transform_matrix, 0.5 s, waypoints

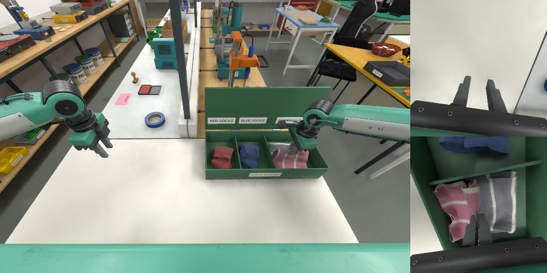R 522 -366 90, 1 0 -100, 100 0 1, 3. L 452 337 198, 1 0 -100, 100 0 1, 29. Base. Head 0 49. Camera 133 0 631, 66 0 -75, 0 -100 0
right matrix: -0.001 1.000 0.005 0.522 1.000 0.001 0.005 -0.366 0.005 0.005 -1.000 0.090; gripper: 0.003
left matrix: -0.003 1.000 0.009 0.452 1.000 0.003 -0.003 0.337 -0.003 0.009 -1.000 0.198; gripper: 0.029
base: 0.000 0.000 0.000
head: -0.001 0.849

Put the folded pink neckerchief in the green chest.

right matrix: -0.002 1.000 0.026 0.534 1.000 0.002 0.005 -0.366 0.005 0.026 -1.000 0.083; gripper: 0.000
left matrix: -0.003 1.000 0.010 0.452 1.000 0.003 -0.003 0.337 -0.003 0.010 -1.000 0.197
